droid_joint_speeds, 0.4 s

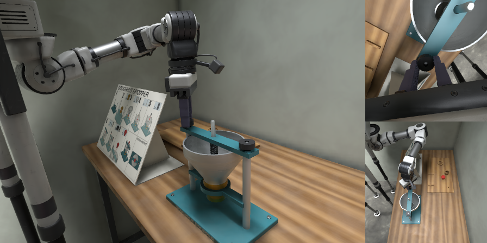R joints 5 102 84 118 76 90 -61, 419 -382 221, 0 1 -100, -88 -47 0, 29. Torso joints 658. Base. Camera -12 -739 399, 72 62 -31, 63 -77 -8

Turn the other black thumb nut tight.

[0.02, -0.17, -0.10, 0.01, 0.11, 0.16, 1.94, 1.00, 0.002, 0.000, 0.000, 0.000]
